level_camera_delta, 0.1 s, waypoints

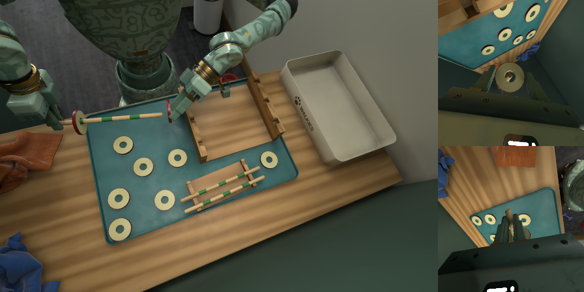R -348 539 239, 4 97 -25, -16 25 95, 10. L -60 538 293, -62 54 -56, 12 -64 -75, 63. Base. Camera 1527, 11 93 34, 99 -12 0

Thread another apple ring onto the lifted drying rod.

R500499499500499500490 L491504493500500500498 B500500500
